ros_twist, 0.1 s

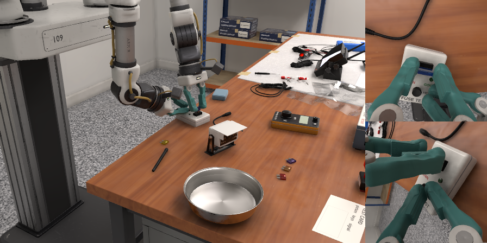R 399 92 41, 42 79 -46, 48 -62 -63, 0. L 440 101 54, 28 -9 -96, -30 -95 0, 18. Camera 867 -736 449, -45 79 -43, 87 50 0

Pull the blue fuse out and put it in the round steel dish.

right_twist: {linear: {x: 0.000, y: 0.000, z: 0.000}, angular: {x: 0.00, y: 0.00, z: 0.00}}
right_gripper: {position: 0.000}
left_twist: {linear: {x: -0.004, y: 0.002, z: 0.054}, angular: {x: 0.00, y: 0.00, z: 0.00}}
left_gripper: {position: 0.011}
